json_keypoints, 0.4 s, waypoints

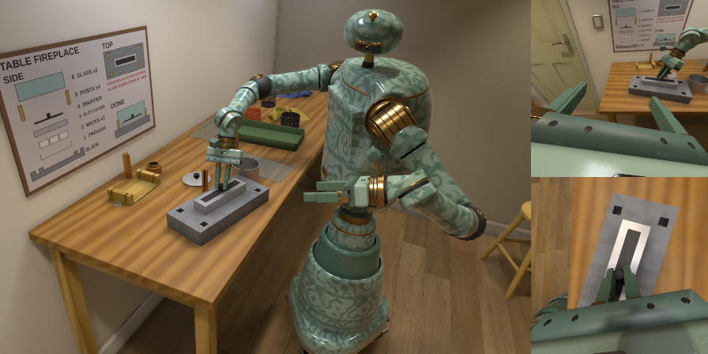R 528 100 108, 13 44 -89, 96 -27 0, 16. L 327 451 301, 87 -42 -26, -49 -82 -29, 110. Base. Camera 572 1169 761, -15 -85 -50, -99 14 6
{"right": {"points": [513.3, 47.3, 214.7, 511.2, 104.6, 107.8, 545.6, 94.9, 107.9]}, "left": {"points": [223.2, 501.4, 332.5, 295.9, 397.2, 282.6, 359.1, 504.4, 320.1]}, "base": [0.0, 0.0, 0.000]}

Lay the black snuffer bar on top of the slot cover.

{"right": {"points": [513.6, 46.5, 214.3, 496.7, 108.9, 107.9, 560.2, 90.9, 107.8]}, "left": {"points": [223.0, 501.2, 332.6, 295.7, 397.0, 282.7, 358.9, 504.2, 320.3]}, "base": [-0.1, -0.2, 0.000]}
